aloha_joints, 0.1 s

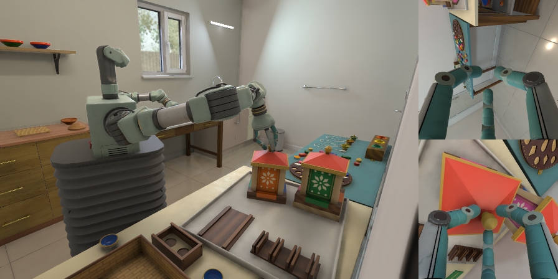R joints 115 47 -109 89 -123 99 -114, 600 -351 222, 32 -17 -93, 51 -80 32, 37, tips 0 -22 146, 19 11 147, -31 18 146. L joints 99 86 -95 103 149 -63 -8, 479 358 220, 44 -70 -57, -66 17 -73, 32, tips 0 19 146, 17 -10 146, -29 -17 146. Torso joints 325. Base. Camera -38 -1010 521, 44 85 -30, 89 -46 1
[1.731, 1.494, -1.656, 1.806, 2.608, -1.092, -0.138, 0.23, 0.000, 0.019, 0.146, 0.017, -0.010, 0.146, -0.029, -0.017, 0.146, 2.010, 0.825, -1.903, 1.557, -2.146, 1.721, -1.981, 0.26, 0.000, -0.022, 0.146, 0.019, 0.011, 0.147, -0.031, 0.018, 0.146, 0.325, 0.000, 0.000, 0.000]

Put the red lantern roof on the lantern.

[1.731, 1.494, -1.656, 1.806, 2.609, -1.092, -0.138, 0.23, 0.000, 0.018, 0.146, 0.017, -0.010, 0.146, -0.029, -0.018, 0.146, 2.011, 0.825, -1.903, 1.557, -2.146, 1.721, -1.981, 0.25, 0.000, -0.022, 0.146, 0.018, 0.011, 0.147, -0.029, 0.017, 0.147, 0.325, 0.000, 0.000, 0.000]
